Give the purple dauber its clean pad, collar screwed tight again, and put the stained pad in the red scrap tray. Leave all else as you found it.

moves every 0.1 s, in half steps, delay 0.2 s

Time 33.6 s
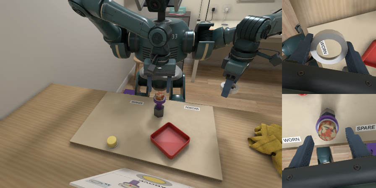C538 R515589369500600500401500517060e451512401 L577585357500600500430500428058e641535397

R500502498500500500492
R500514500
R502528500
R502536502
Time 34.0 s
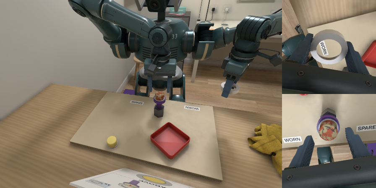C538 R516589369500600500401500517055e451512401 L577585357500600500430500428058e641535397

R500534500
R500522500
R500510500
hold
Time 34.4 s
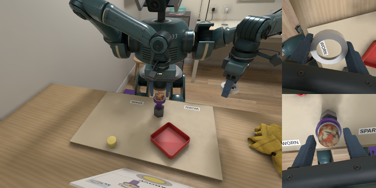C538 R516596369500600500401500517052e452514399 L577585357500600500430500428058e641534397

hold
R500500500500500500479
hold
hold
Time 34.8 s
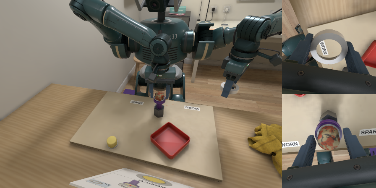C538 R516597369500600500401500517051e452514399 L577585357500600500430500428058e641534397

hold
hold
hold
R500500500500500500494
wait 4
R504482481
R508466459
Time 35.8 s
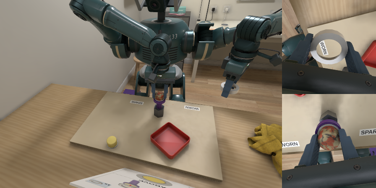C538 R516597369500600500401500517036e452514399 L577585357500600500430500428058e641534397

R511472431e524514484
R515494412e539528470
R517520406e544542459
R517538408
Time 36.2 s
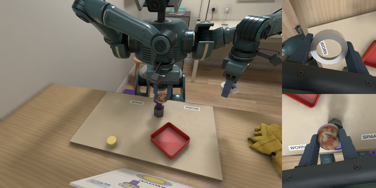C538 R518592359500600500401500517036e455516397 L577585357500600500430500428058e641535397

R514554416
R513564424 L500500500
R510558441
R508544457
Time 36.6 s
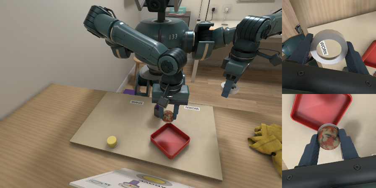C538 R521601340500600501401500517036e464527388 L577585357500600500430500428058e641534397

R504526476
R501510490
hold
hold
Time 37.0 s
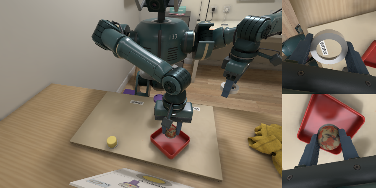C538 R522609332500600500401500517036e469536383 L577585357500600500430500428058e641534397

hold
hold
R500522500
R500544500
R500554502
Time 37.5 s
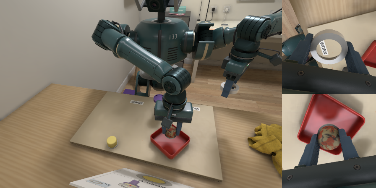C538 R523609332500600500401500517036e469536383 L577585357500600500430500428058e641534397

R500546500e508514495
R500530500e508508497
R500512500500500500516e504504498
Re500504498
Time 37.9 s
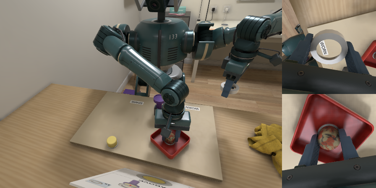C538 R522619332500600500401500517036e470541381 L577585357500600500430500428058e641534397

hold
hold
hold
R500500500
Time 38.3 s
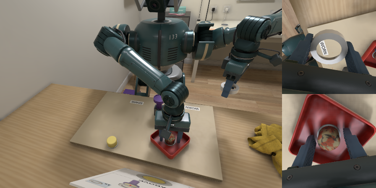C538 R522620332500600500401500517052e470541381 L577585357500600500430500428058e641535397

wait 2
R496470498
R486442497500500500508
R456446498
R423472498
R407492495
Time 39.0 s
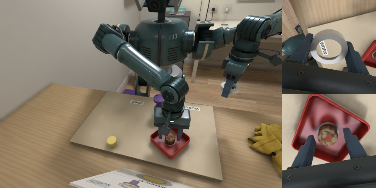C538 R521614332500600500401500517057e469538382 L577585357500600500430500428058e641535397

R403500494e433486515
R403504496
R403506496
R403506494
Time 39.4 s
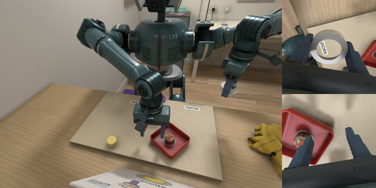C538 R503610331500600500401500517060e455534385 L577585357500600500430500428058e641535397

R403506494
R405506495500500502500e436518518
R411506497
R425506495
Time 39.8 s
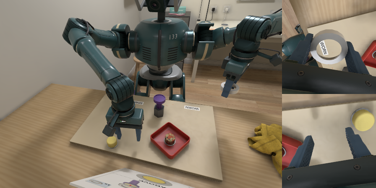C538 R482611330501600500401501517060e441535389 L577585357500600500430500428058e641535397

R445502495
R472502499
hold
hold
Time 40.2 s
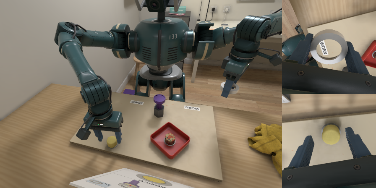C538 R467612329500600500401500517060e431538392 L577585357500600500430500428058e641534397

hold
hold
hold
R502498500
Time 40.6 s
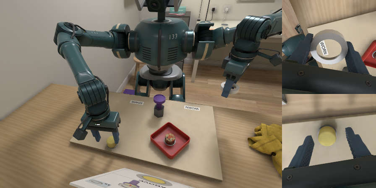C538 R465612329500600500401500517060e430538393 L577585357500600500430500428058e641534397

hold
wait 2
R509510511500500500492
R516520521
R512534517e488522499
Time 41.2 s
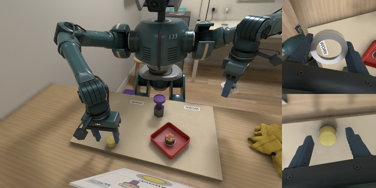C538 R466612329500600500401500517060e431538393 L577585357500600500430500428058e641534397

R503540506
R498530502
R500512500
R500504500
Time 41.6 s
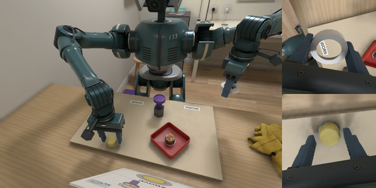C538 R468619332500600500401500517052e429542392 L577585357500600500430500428058e641535397

hold
hold
R500498500500500500479
hold
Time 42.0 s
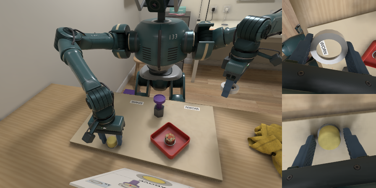C538 R468620332500600500401500517052e429542392 L577585357500600500430500428058e641535397

hold
R500500500
hold
hold
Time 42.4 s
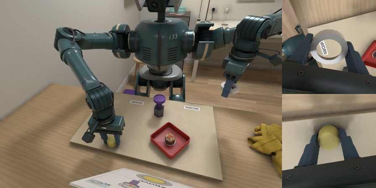C538 R468620332500600500401500517036e429542392 L577585357500600500430500428058e641535397

R507466505500500500494
R515434513
R539426528
R561442546
R574448555
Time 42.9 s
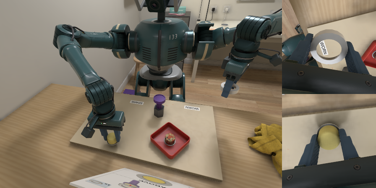C538 R469613333500600500401500517036e429539393 L577585357500600500430500428058e641535397

R576452557e521458510
R576452559e525456510
R576454561e529458509
R576460559e531464507
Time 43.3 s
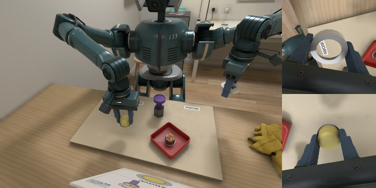C538 R483602344500600500401500517036e432530396 L577585357500600500430500428058e641534397

R578468561e537468504
R583478562e542472502
R583490562e546476499
R572498555e542482498
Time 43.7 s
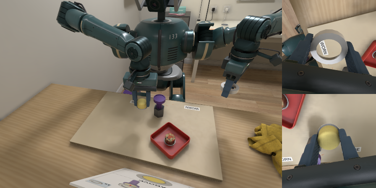C538 R500593357499600500401499517036e439522397 L577585357500600500430500428058e641534397

R554502543e534488497
R531502525e518492498
R511500507500500498500
hold
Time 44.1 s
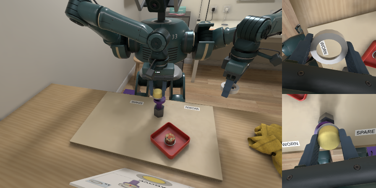C538 R515592368499600500401499517036e448518397 L577585357500600500430500428058e641535397

hold
hold
hold
R498510500
R498520502
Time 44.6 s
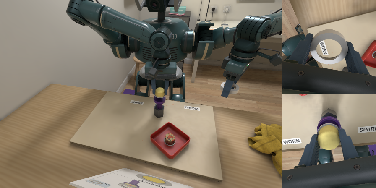C538 R516592369500600500401500517036e449518397 L577585357500600500430500428058e641534397

R500524502
R500518500
R500512500
hold
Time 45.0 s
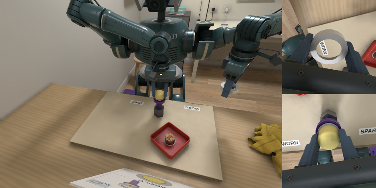C538 R516596369500600500401500517036e449519396 L577585357500600500430500428058e641534397

R500502500
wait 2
R500502500500500500516
hold
R500500500
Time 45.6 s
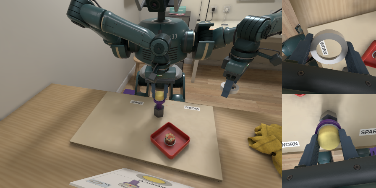C538 R516597369500600500401500517036e449519395 L577585357500600500430500428058e641534397

hold
R498480500
R496448500
R476434504500500500528e475476531 L482500504
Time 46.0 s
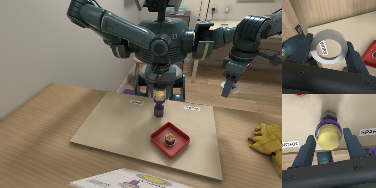C538 R516597369500600500401500517052e449519395 L577585357500600500430500428058e641534397

R443444514e446480542 L449502509
R414462523e420490548 L417504516
R400474524e409500553 L399504518
R396482524e409508557 L392506521
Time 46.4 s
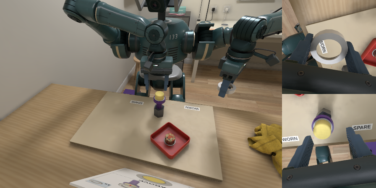C538 R510586371500600500401500517067e443516401 L573585358500600500430500428058e638532395

R396484526e414516561 L392506521
R398484526e418522564 L392506521500502502500
R398482526e422528568 L392506521
R398482524e429534569 L391510519
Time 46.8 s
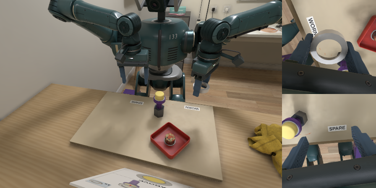C538 R489581376500600500401500517080e423517413 L550586362501600500430500428058e621522385

R398484524e434538569 L391512519
R410486521e448536561 L401512518
R431488517 L419512516
R457492510 L447510509
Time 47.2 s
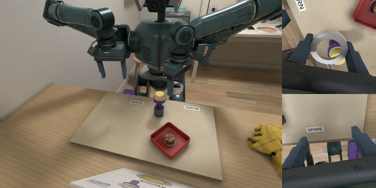C538 R467577381500600500401501517080e408524429 L527588367500600500430500429058e600517378

L476504504
R496500500
L500500500
L500500498
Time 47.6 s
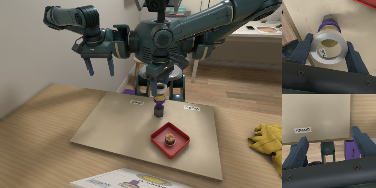C538 R457576384500600500401500517080e402529436 L515590369500600500430500429058e588517376

L500512498
L502530498
L502542498
L502542500
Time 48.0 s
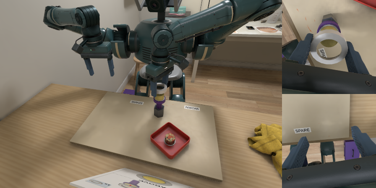C538 R457576384500600500401500517080e402529435 L515591369500600500430500429058e588517375

L502536500
L502526500
L500516500
L500508500
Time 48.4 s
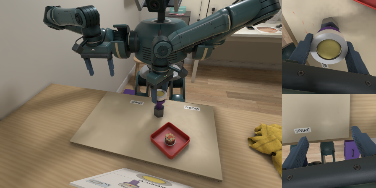C538 R457576384500600500401500517080e402529435 L515599369500600500430500429058e587520373

L500504500500524500500
L500502500500568500500
L500504500500600500500
L500504500500610500500
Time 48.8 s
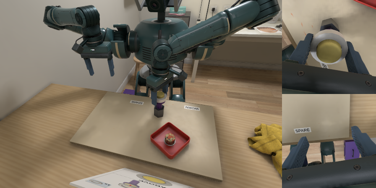C538 R457576384500600500401500517080e402529435 L515601369500600500425500433058e586521372

L500504500500614500500
L500504500500612500500e507528485
L500504500500612500500
L500504500500614500500
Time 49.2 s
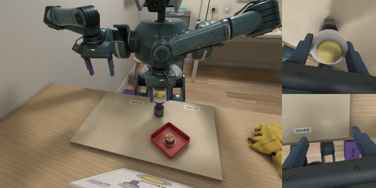C538 R457576384500600500401500517080e402529435 L515601369500600500400500504058e588528368

L500504500500614502500
L500504500500614502500e505526489
L500504500500612500500
L500504500500612500500
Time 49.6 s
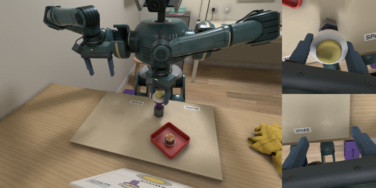C538 R457576384500600500401500517080e402529435 L515601369500600500435500576058e590534365

L500504500502614500500
L500504500502614500500
L500504500500612500500e501522492
L500504500500612500500
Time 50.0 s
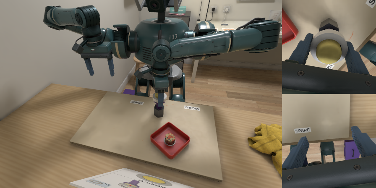C538 R457576384500600500401500517080e402529435 L515602369500600500511500599058e590539363

L500504500502614500500
L500504500502614500500e499522494
L500504500500614500500
L500504500500614500500
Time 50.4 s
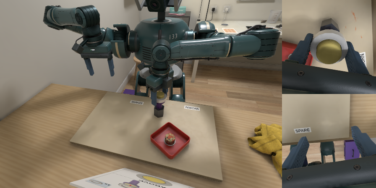C538 R457576384500600500401500517080e402529435 L515602369500600500580500561058e590544362

L500504500500614500500
L500504500500612500500e496516496
L500504500500614500500
L498504500500614500500
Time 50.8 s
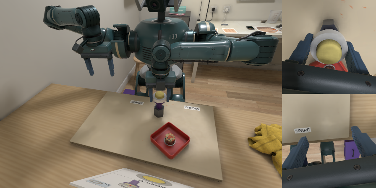C538 R457576384500600500401500517080e402529435 L515602369500600500599500483058e590548361

L498502500500592500500
L498502500500558500500
L498502500500526500510
L500502500500510500500
